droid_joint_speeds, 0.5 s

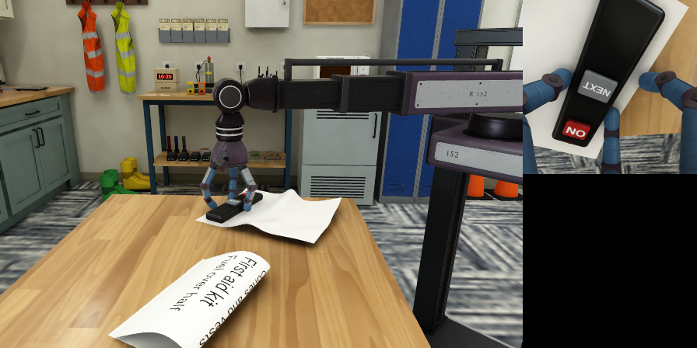R joints 33 122 121 0 -90 46, 622 -376 917, 0 -1 -100, 18 -98 1, 58, tips 0 -50 147, 36 20 147, -17 13 148. Torso joints 683. Camera 1148 289 1260, -65 -69 -31, -73 68 1

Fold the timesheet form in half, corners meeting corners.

[0.00, 0.000, 0.000, 0.00, 0.00, 0.00, 0.70, 0.000, -0.005, 0.000, 0.000, 0.000, 0.000, 0.009, -0.006, 0.001, 0.000]
